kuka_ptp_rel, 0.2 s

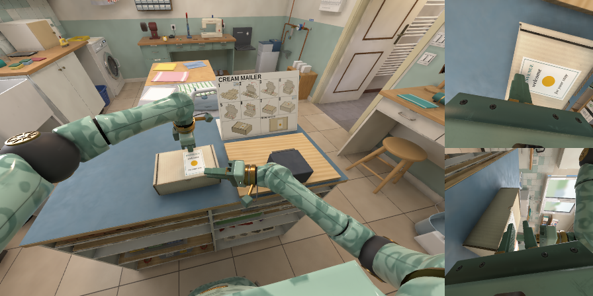R joints 15 31 -31 117 90 -42 -139, 434 -30 109, 39 90 -19, -16 27 95, 18. L joints 89 8 -90 67 106 -99 2, 574 27 95, 14 1 -99, -99 -4 -14, 0. Torso joints 346. Base. Head -12 46. Camera 143 -15 524, 68 -14 -72, -20 -98 0

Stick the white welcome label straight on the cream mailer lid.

R: PTP_REL {A1 -0.93, A2 5.15, A3 3.04, A4 2.31, A5 5.96, A6 -0.16, A7 -1.30}
L: PTP_REL {A1 0.89, A2 1.41, A3 -0.77, A4 4.15, A5 2.59, A6 -1.30, A7 3.07}
L: GRIP(38.3)
